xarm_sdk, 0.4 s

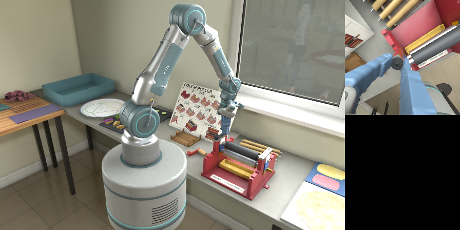R 24 -455 188, 0 0 -100, -84 54 0, 25. Base. Camera -828 380 838, 77 -48 -43, -53 -85 0
arm.set_servo_cartesian([24.4, -455.2, 188.2, 179.9, 0.0, -122.6])
arm.set_gripper_position(233)
base.move(0.0, 0.0, 0.0)

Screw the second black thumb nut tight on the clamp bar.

arm.set_servo_cartesian([28.2, -451.1, 188.1, 179.9, 0.2, -144.6])
arm.set_gripper_position(139)
base.move(-0.1, 0.0, 0.0)
